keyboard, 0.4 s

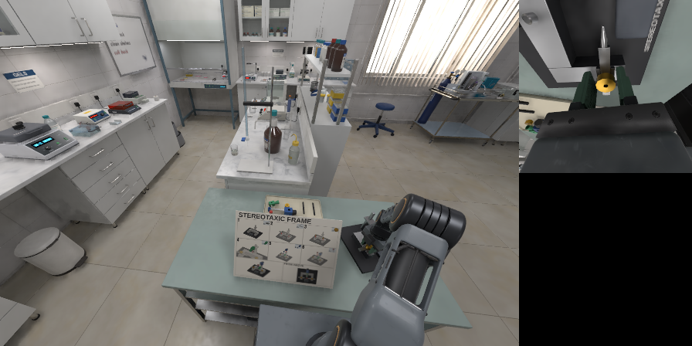R 500 757 399, 1 100 0, 32 -1 -95, 34. Base. Camera 830, 0 63 77, 100 0 0

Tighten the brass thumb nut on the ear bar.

> x33
